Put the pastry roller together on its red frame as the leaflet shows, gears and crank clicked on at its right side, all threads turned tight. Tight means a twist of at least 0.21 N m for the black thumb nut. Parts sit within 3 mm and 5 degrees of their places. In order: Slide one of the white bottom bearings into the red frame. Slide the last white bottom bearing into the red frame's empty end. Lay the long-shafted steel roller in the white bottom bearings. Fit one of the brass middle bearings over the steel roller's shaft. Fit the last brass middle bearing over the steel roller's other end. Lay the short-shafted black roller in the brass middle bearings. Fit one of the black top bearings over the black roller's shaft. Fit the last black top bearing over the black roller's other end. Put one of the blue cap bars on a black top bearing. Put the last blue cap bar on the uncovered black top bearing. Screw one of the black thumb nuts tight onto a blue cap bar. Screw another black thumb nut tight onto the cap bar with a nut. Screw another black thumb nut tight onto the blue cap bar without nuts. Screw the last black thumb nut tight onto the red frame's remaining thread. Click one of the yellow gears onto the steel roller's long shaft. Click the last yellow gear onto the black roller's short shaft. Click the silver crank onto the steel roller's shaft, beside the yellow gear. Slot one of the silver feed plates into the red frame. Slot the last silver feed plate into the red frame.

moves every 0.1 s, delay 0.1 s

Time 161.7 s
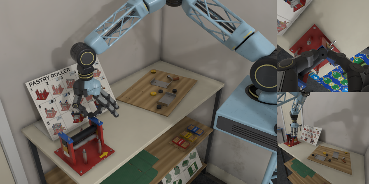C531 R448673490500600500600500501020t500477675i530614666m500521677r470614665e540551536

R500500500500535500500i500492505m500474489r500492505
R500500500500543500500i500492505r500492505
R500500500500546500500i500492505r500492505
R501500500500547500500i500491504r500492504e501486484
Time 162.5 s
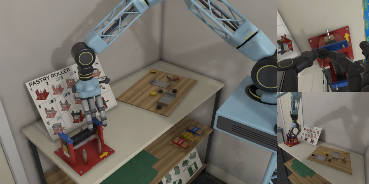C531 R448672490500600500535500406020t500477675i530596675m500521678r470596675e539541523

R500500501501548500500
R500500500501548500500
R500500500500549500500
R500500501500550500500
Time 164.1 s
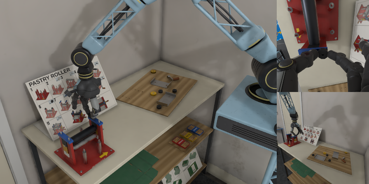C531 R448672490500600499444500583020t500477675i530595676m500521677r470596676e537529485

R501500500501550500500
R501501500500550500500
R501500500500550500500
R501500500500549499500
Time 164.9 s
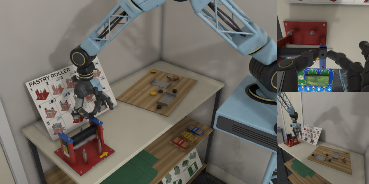C531 R448672490499600500577500564020t500477675i530595676m500520677r470596676e535531466

R501501500500548500500
R501500500500545500500
R501500500500540499500t500512496m500481493r500499501
R501501500500529499500t500504499m500493498r500499500
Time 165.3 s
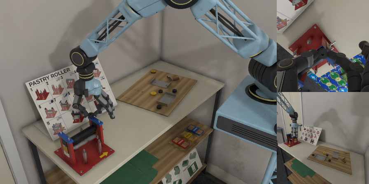C531 R448672490499600500600501501020t500477675i530595676m500520677r470596676e534533456

R501501500501519500500t500499500m500501500r500500499
R501501500501509500500r500501500e501502490
R500501500r500501500
R500501500500500500500t500500499m500501500
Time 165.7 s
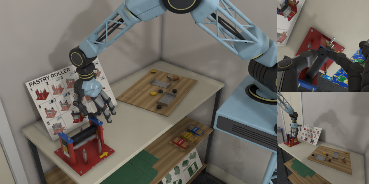C531 R448672490500600501597500477024t500474676i530595676m500522678r470596675e534535451

Rt500498500m500503500
Rt500496500m500504500
R500501500500497500500m500503500
R500500501500490500500t500498500i500504498r500504498
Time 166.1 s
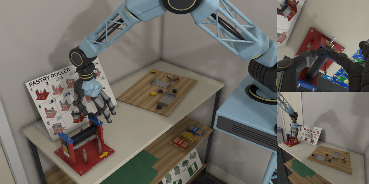C531 R448672490500600501597500478030t500472676i530595676m500525678r470596676e534536450

R500498501499480500500i500515492m500501500r500516491
R500496500499468500500i500517491r500517490
R499496500499458500500i500516490m500501500r500516490
R500498500499453500500i500514490r500513490
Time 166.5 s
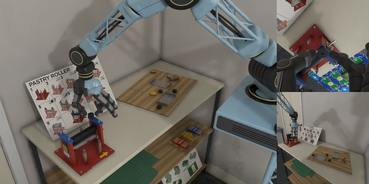C531 R448671490500600500599500513032t500471676i530610668m500526678r470610668e534534455

R500500500499451500500i500512491r500511492
R500500500500450501500i500509493r500508494
R500500500500450501500
R501501500499450500500i500502498r500501499
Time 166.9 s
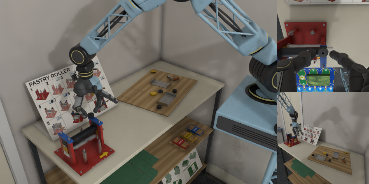C531 R448670490499600500566500575033t500471676i530623658m500527678r470624658e536531464

R500501501499450500500
R500501501500451500500
R501501500500451500500r500502498
R501501500500450500500
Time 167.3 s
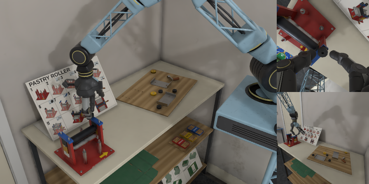C531 R448670490500600500499500600033t500471676i530624657m500527678r470622659e536529473

R500501501499450500500r500503497
R500501500499451500500
R501501500499451500500
R501501500500450500500
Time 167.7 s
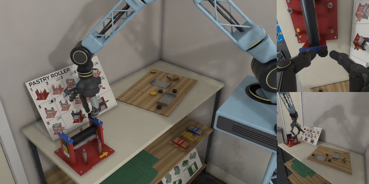C531 R448671490500600500432500574033t500471676i530624657m500527678r470622659e537529483

R501501501500450500500
R500501500499450500500r500504496
R500501500499451500500
R500501501499451500500
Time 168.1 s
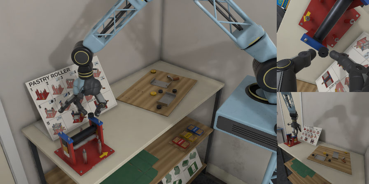C531 R448671490500600500400500509033t500471676i530624657m500527678r470622659e538529492

R501501500500450500500
R500501500500450500500
R500501500499450500500
R500501501499451500500
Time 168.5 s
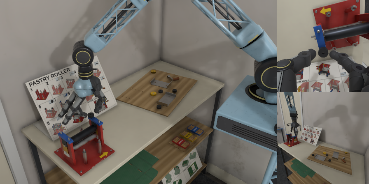C531 R448671490500600500420500440033t500471676i530624657m500527678r470622659e539531501

R500501501500451500500
R501501500500450500500
R500501499499450500500
R500501501499452500500e503510526
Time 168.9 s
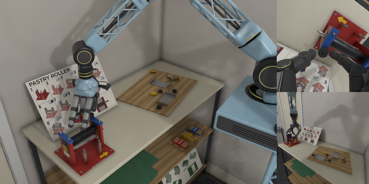C531 R449671490500600500481500402033t500471676i530624657m500527678r470622659e539534511

R500501501500453500500
R500502500500452500500
R500501500500452500500
R500502500499453500500
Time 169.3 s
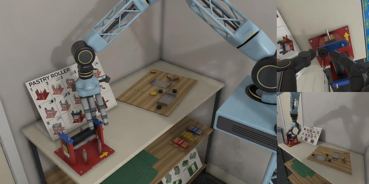C531 R449671490501600500549500413033t500471676i530624657m500527678r470622659e540539521

R501502500500453500500
R500503500500453500500
R500503500500456500500
R500504501499460500500t500501500m500499500r500502498
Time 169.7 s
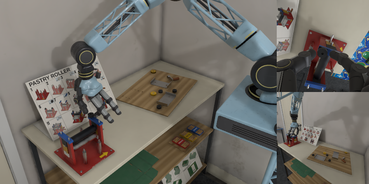C531 R449671490501600501593500464033t500471676i530624657m500527678r470622659e540544528

R500504500500469500500t500504500m500496500e501511515
R500503499500479500500m500495500e501508510
R500502499500489500500t500504500m500495500r500503497
Rt500499500m500495500
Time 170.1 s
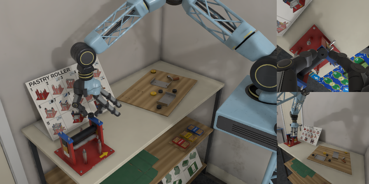C531 R449672490501600500600499504026t500474676i530624657m500523678r470621660e540550534

Rt500502500m500497499
Rt500509497i500495504m500486495r500501499
Rt500517494i500493506m500477490r500498502
R500501500500506500500t500518493i500492506m500474488r500494505
R500501500500515500500t500518494i500492506m500474489r500493505
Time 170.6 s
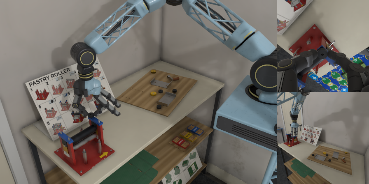C531 R449672490501600500600499505022t500475675i530621660m500521678r470619662e540550535

R500500500500527500500i500492506r500492506
R500500499500537500500i500492505r500494504
R500501499500544500500i500492505m500475489r500494504
R500501500500546500500t500516494i500492505
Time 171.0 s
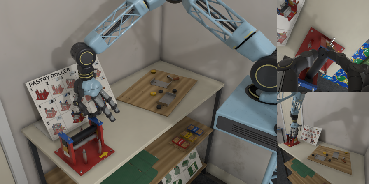C531 R449672490501600500595499470022t500476675i530611667m500521678r470611668e540546531

R500500500500547500500i500492505r500495503
R500501500500548500500i500492505
R500501500500548500500i500491504r500497502e500487482
R500500500500548500500r500497502
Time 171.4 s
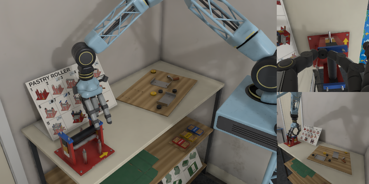C531 R449672490500600500554500416022t500476675i530601673m500521678r470605672e540541522

R500501500500549500500
R499501500501549500500i500499501r500499500
R499500500501549500500
R499501501500550500500
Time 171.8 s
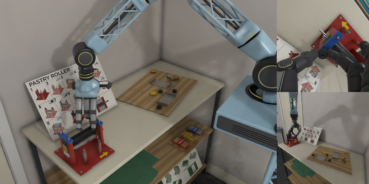C531 R449672490500600500486500401022t500476675i530595676m500521678r470602674e539536513

R500500501500550500500r500497501
R500500501500550500500
R500501501500549500500r500496502
R500500501500549500500r500496502
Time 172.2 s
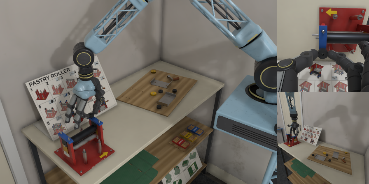C531 R448672490500600500423500436022t500476675i530595676m500521678r470600674e538532504

R500500501500550499500
R500500501500550499500
R501501501501550500500e500496480
R501500501501550500500r500498500
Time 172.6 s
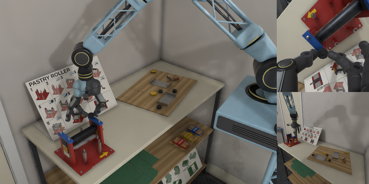C531 R448672490500600499400500503022t500476675i530595676m500521678r470596676e537530494

R501500501500551500500
R501500501500551500500
R501500501501552500500
R501500501501552499500
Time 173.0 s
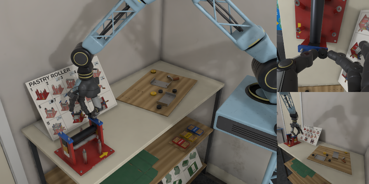C531 R448672490500600499428500570022t500476675i530595676m500521678r470594676e537529485

R501500500500552499500
R502500500500551500500
R502500500501551500500
R501500500501550500500
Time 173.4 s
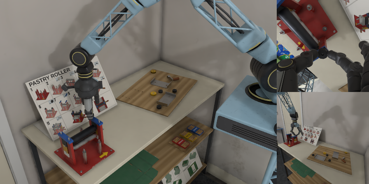C531 R448672490500600499496501600022t500476675i530595676m500521678r470594676e536530475

R501500500500549500500
R501500499500549500500
R501500499500550499500
R501500499501550499500
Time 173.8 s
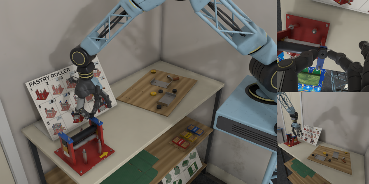C531 R448672490499600499564501577022t500476675i530595676m500521678r470594676e535531466

R500500499501550500500
R500500499501547500500
R500500499500542500500t500514495m500478491
R500500499500531500500t500506498m500491497
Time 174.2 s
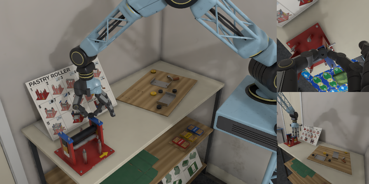C531 R448672490499600500599501515021t500476675i530595676m500521678r470594676e534534456

R500500499500520500500t500499500m500499500
R499500499500510500500m500501500
Rt500499500
R500501500t500499500
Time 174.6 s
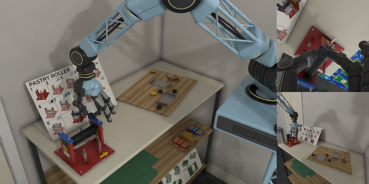C531 R448672490499600500598501482024t500475675i530595676m500523678r470594676e534535451

Rt500497500i500502499m500502499r500502499
Rt500497500m500503499
R500501500500498500500
R501500501500491500500i500512493m500502500r500512494
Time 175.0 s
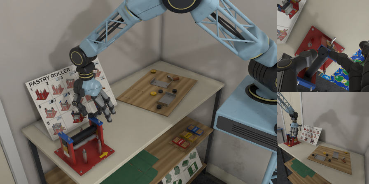C531 R448672490499600500598501482029t500473675i530596676m500525677r470596675e534535451

R501499501501481500500t500499500i500519489r500516491
R501498501501468500500t500499500i500520488r500520488
R500498500500458499500i500516489r500517489
R500499500500453499500i500510492r500513491
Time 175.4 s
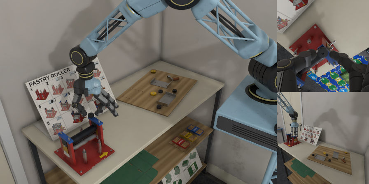C531 R448671490499600501599501517032t500472676i530616664m500526677r470614665e535533454

R500500500500451500500r500507494
R501502500499451501500i500504496
R501503501499451500500i500504496m500501501r500502498
R501505501500453500500i500505496r500503497
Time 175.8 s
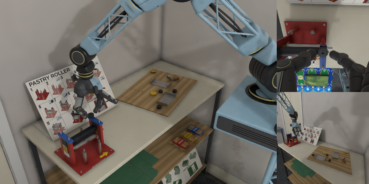C531 R448671490499600500564500577032t500471676i530621660m500527677r470621660e536531463

R500505499500456500500t500499500
R500505500499464500500t500502500i500503497m500497500
R500504501499475500500t500504500m500495500
R500503501500486500500m500495500
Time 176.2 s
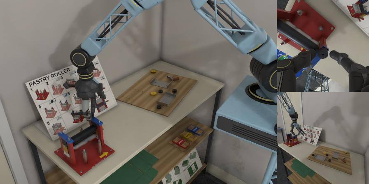C531 R448673490500600500510500600031t500472676i530625657m500526678r470620661e536530472

R501501499500494500500t500501500m500495500
Rt500499500m500495500
Rt500505499i500499501m500491497
R500501500t500519493i500495505m500471487r500501499
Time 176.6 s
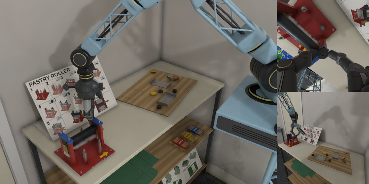C531 R448673490500600500501500600026t500473676i530624657m500522679r470620661e536530474

R500501499500504500500t500532485i500493506m500455473r500497502
R500501500500512500500t500535482i500493506m500450468r500494505
R500500500500521500500t500535482i500492506m500450468r500494505
R500500500500531500500i500492506r500496503
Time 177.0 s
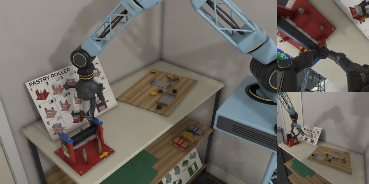C531 R448673490500600500512500599020t500477675i530618663m500520677r470613666e535530473

R499500500500538500500t500534483i500492506r500496503
R499500501500541500500i500492505
R499500501501542500500i500493505r500497502
R500500501501542500500
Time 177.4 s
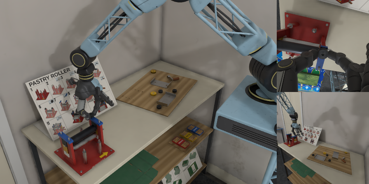C531 R448673490500600500562500579019t500477674i530608670m500520677r470609669e535531466

R500500501500541500500i500496502
R500500501500540500500i500502499
R500500501500535500500i500502498
R500500501501525500500i500499500
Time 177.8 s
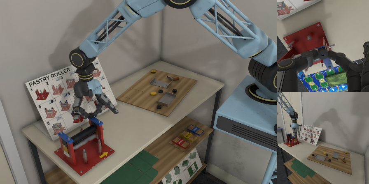C531 R448673490500600500595500532019t500478674i530605672m500519677r470608670e534534458

R501500501500515500500
R501500500500507501500i500495503
Ri500495503r500499500
hold
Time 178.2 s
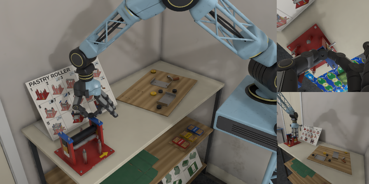C531 R448673490500600501599500514019t500477674i530602673m500520677r470608671e534535454

Ri500498501r500498501
Rt500519492i500500499m500470486
R501499500t500502499i500501499m500497499r500501500
R501495500t500499500i500502499m500501500
R501488500
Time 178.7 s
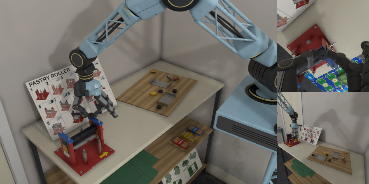C531 R448673490500600501599500514020t500477675i530599674m500520677r470606671e534535454

R504482503500497500500
R513479510500488500500t500500499i500501499m500500499r500500499
R523485519500477500500t500495500i500512492m500506500r500509494
R533497527499467500500t500493501i500516490m500508501r500511492
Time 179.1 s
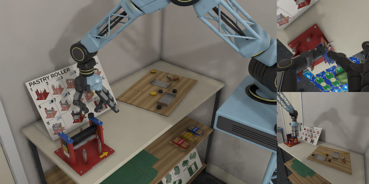C531 R450666492499600501598500521022t500476675i530601674m500521677r470607671e538530456

R538510531499461499500i500518488
R539516532500459499500i500512491r500513490
R539517532500459500500i500507494
R540517531500459500500i500504496r500505496
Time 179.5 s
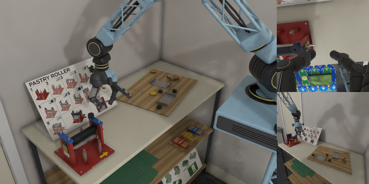C531 R465668504500600500574500568035t500470675i530620661m500528678r470618663e544522469

R540518532500460500500i500504496r500504496
R539518532500460499500i500505496
R539517532500459499500
R539517532499459500500i500504497
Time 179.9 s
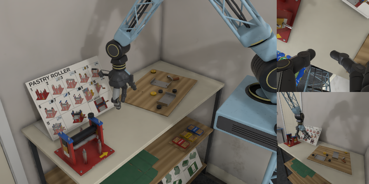C531 R482675517500600500523500597036t500469675i530621660m500528678r470623658e549518485

R539518532499460500500i500501499e517496546
R539518532500460500500
R538517531500461500500
R537517530500461500500
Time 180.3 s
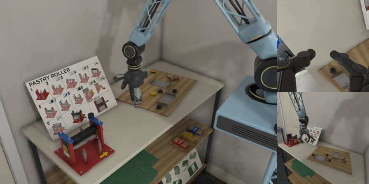C531 R499682530500600500464500593036t500469675i530624658m500528678r470625657e555517504

R537517530500461500500i500502498
R538517531500461500500
R539517532500461500500
R536516529500464500500i500503497
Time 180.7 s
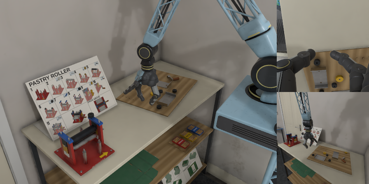C531 R515689543500600500419500559036t500469675i530623659m500528678r470625657e563518521

R530514524500469500500
R522510517500477500500
R514507512500485500500
R507504506500492499500
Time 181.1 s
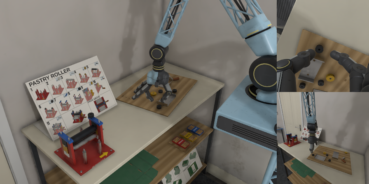C531 R528695553499600500401499516036t500469675i530622659m500528678r470625657e571521534

R503503502
R500501500501500500500
hold
hold
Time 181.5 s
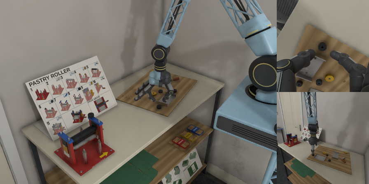C531 R530696555500600500400500509036t500469675i530622659m500528678r470625657e572521536

R500502500
R501508500
R501515499
R501519499
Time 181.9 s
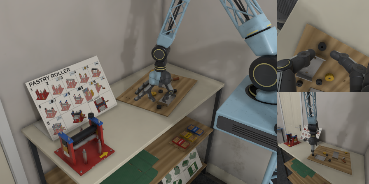C531 R530697555500600501400500509036t500469675i530622659m500528678r470625657e571522536

R501519500500499500500
R501516500
R500514499t500501500i500502498m500498500
R500509500t500504500m500495500
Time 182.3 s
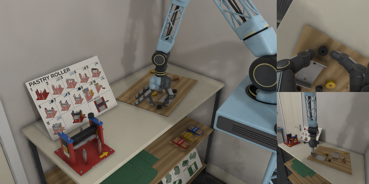C531 R530704554500600500400500509036t500469675i530622659m500528678r470625657e566527538

R500505500
Rt500504500m500495500
R500502500t500504500m500495500
R500502500t500504500m500495500
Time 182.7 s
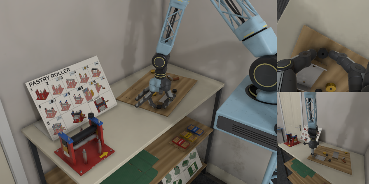C531 R530706554500600500400500509028t500473675i530621660m500524678r470625657e564528539

R500502500t500499501m500499500
Rt500507498i500502499m500488495r500497503
Rt500515494i500498502m500475489r500493506
Rt500522491i500494505m500467484r500493506
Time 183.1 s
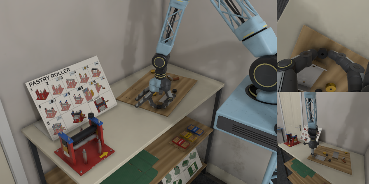C531 R530706554500600500400500509024t500474676i530622660m500521678r470624657e564528539

R500500500i500492506m500469485r500492506
R500492500t500521491i500492506r500492506
R500482500i500492506r500492506
R501479500i500492505r500492505
